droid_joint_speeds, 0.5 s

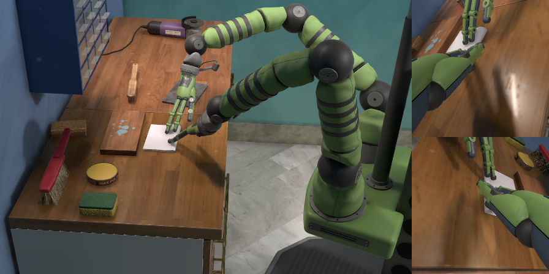R joints -1 53 39 77 -22 54 -54, 638 76 872, 0 -6 -100, -5 100 -6, 31, tips 62 122 85, 27 163 112, 3 174 118. L joints 82 -2 74 133 2 15 -37, 480 291 873, -5 2 -100, -93 36 5, 31, tips 63 -122 85, 27 -162 112, 3 -173 121. Torso joints 322. Camera -195 1643 1921, 37 -76 -54, -89 -45 2

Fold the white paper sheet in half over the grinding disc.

[0.00, -0.11, -0.01, 0.10, 0.03, -0.06, 0.13, 0.74, 0.000, 0.000, 0.000, 0.000, 0.000, 0.000, 0.002, -0.002, 0.003, 0.00, 0.00, 0.00, 0.00, 0.00, 0.00, 0.00, 0.75, 0.000, 0.000, 0.000, 0.000, 0.000, 0.000, 0.003, -0.006, -0.008, 0.000]
